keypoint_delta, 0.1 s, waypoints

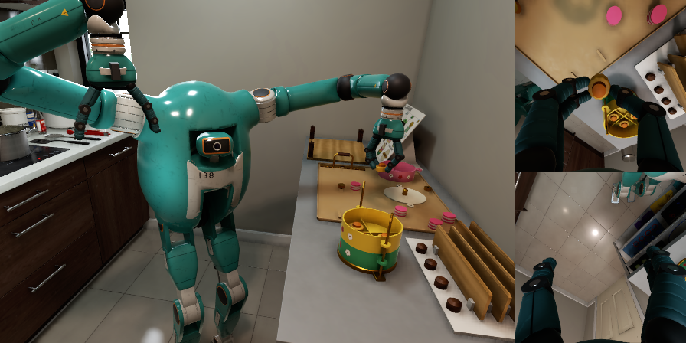R -284 162 646, 0 100 0, 83 0 55, 126, tips 0 -75 146, 12 74 147, -12 74 147. L 389 320 903, 0 100 0, 61 0 -79, 25, tips 0 21 145, 12 -23 146, -12 -20 146. Base. Camera 519, 1 36 93, 100 -3 0

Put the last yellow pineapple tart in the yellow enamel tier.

R499500500501501500501500500 L479483430493500514506500487t500494498i500505499m500504499 B500500500
